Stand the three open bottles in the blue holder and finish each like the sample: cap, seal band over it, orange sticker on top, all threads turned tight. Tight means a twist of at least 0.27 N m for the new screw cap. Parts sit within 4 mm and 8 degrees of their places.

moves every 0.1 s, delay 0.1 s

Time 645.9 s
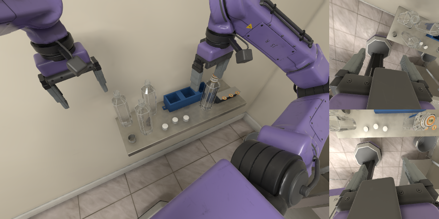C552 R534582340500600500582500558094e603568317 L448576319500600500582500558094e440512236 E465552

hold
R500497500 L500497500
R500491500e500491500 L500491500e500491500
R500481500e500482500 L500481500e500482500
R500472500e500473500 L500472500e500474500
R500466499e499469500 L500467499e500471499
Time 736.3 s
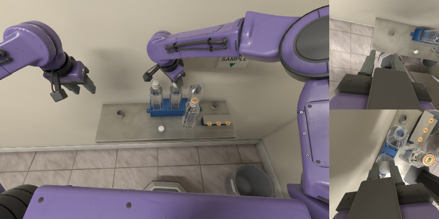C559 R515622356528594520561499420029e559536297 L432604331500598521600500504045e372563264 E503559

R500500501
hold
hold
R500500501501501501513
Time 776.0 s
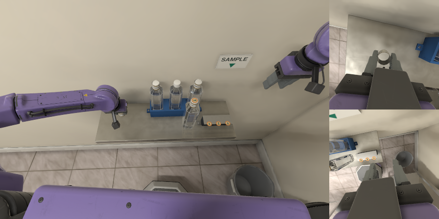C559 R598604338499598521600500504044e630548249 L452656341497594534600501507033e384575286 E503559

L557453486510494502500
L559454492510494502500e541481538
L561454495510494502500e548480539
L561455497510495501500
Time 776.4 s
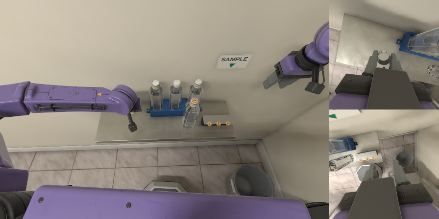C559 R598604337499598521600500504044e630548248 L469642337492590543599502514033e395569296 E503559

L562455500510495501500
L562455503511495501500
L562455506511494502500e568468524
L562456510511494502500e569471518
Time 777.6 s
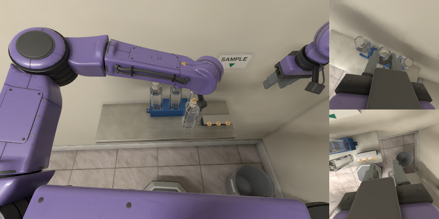C559 R598604337499598521600500504044e630548248 L515609351480574564596500529033e444551309 E503559

hold
hold
hold
L500505502
L500511503
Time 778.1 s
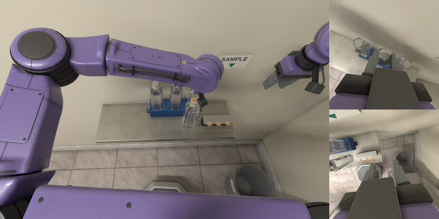C559 R598604337499598521600500504044e630548249 L515609351481574565596500529033e444551309 E503559

L499516503
L499517502
L499516502
L499513502
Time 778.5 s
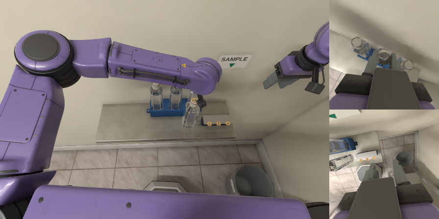C559 R598604337499598521600500504044e630548248 L515612352481574565596500529033e444553310 E503559

L499508504
L498504505
L498501506e498507502
L498501507498500500500e497507502
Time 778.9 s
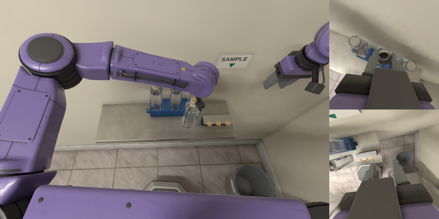C559 R598604337499598521600500504044e630548249 L515616354481574565596500529033e444555310 E503559

L498501507491500498500
L498502507484500495500
L498503506477500493500
L498504505473500491500e490514503
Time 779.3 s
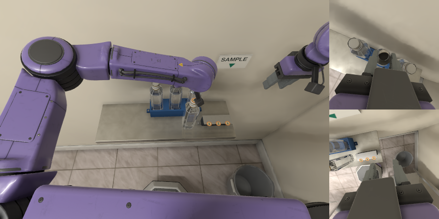C559 R598604338499598521600500504044e630548249 L514616355482578559596500529033e443557311 E503559

L498504502472500491500e492516503
L499505500473500491500e496516503
L500508499481500494500e499513502
L500511499
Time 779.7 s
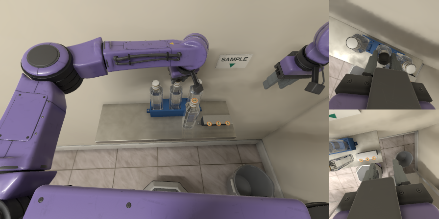C559 R598604337499598521600500504044e630548248 L514617356489593534596500529033e440561312 E503559

L500513500496500499500
L500513500
L500512500
L500510500
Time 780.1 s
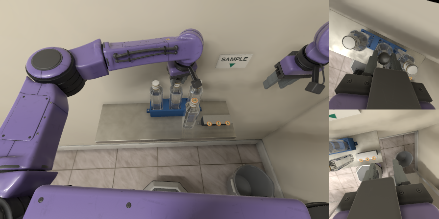C559 R598604338499598521600500504044e630548249 L514621356492596525596500529033e440564312 E503559

hold
hold
hold
hold
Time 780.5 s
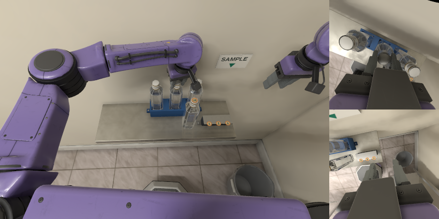C559 R598604338499598521600500504044e630548249 L514623356492596525596500529033e440564312 E503559

R492512496 L500501500500500500511
R483525492500500500497
R474540487502499497500
R468548485504498493500e501506506 L499498500
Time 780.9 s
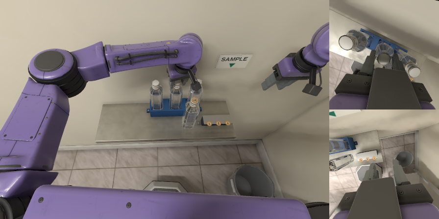C559 R596606337499598521600500504044e630548249 L514623356492596525596500529044e440565312 E503559

R468550485509496485497 L497487499
R470549486514494478500 L492475498500501500500e489489498
R472545487517490473497 L476468493499502499500e473485497
R473543488517487470500 L458468488499504499500e454486494
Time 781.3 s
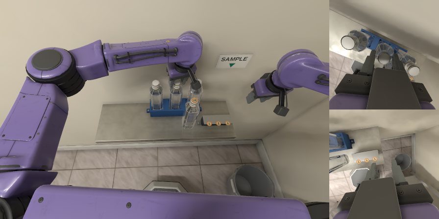C559 R587621332511596527599486506038e629548252 L513621356492596525596500529044e439563312 E503559

R473540489516484470497 L442474483499505500500e440488490
R472538490515481470500 L434480481499506500500e431491484
R472536491514478471497 L430485479498506500500e430496479
R473535491513476472500 L430488479498506500500e431500474
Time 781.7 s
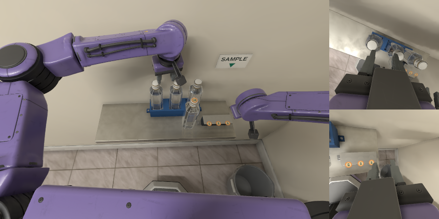C559 R579636329537579548585450516029e615541274 L497611351494597525597500524044e418559308 E503559

R473533492512474474497 L430490478498507501500e433503469
R473531492511473475500 L429491478498507501500e435505464
R473529493511472476497 L429491478498506501500e438506459
R473528493511471477500 L428492478498506500500e442507454
